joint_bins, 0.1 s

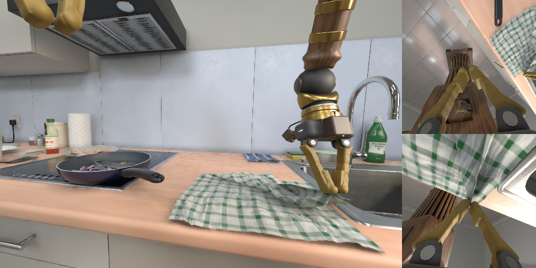R joints 160 17 -45 128 2 -45 -9, 209 -433 980, -25 22 -94, -65 -76 0, 2. L joints 120 6 102 90 -66 -97 102, 363 -63 1193, 9 -11 -99, 21 -97 12, 3. Torso joints 390. Camera 157 -61 1098, 74 -66 -9, -67 -75 1

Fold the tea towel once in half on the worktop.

128 128 128 128 128 128 128 13 128 128 128 128 128 128 128 17 128
